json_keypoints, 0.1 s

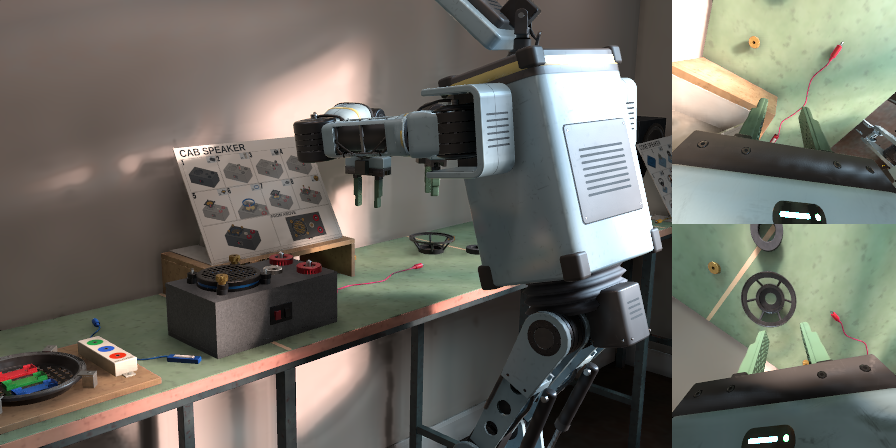R 478 -195 187, 1 1 -100, -85 53 0, 45. L 481 53 186, 0 0 -100, -96 -29 0, 45. Base. Camera -953 1489 576, 72 -66 -22, -68 -73 0
{"right": {"points": [477.6, -196.6, 306.7, 505.8, -212.6, 186.7, 450.7, -178.4, 186.8]}, "left": {"points": [481.6, 52.7, 305.7, 450.4, 43.8, 185.7, 512.4, 62.6, 185.7]}, "base": [0.0, 0.0, 0.000]}

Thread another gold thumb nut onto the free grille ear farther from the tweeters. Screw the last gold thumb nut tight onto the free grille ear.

{"right": {"points": [477.8, -194.9, 306.9, 506.0, -211.2, 187.0, 450.9, -177.0, 186.9]}, "left": {"points": [481.6, 54.5, 305.6, 450.5, 45.2, 185.6, 512.5, 64.0, 185.5]}, "base": [1.1, -3.5, -0.015]}
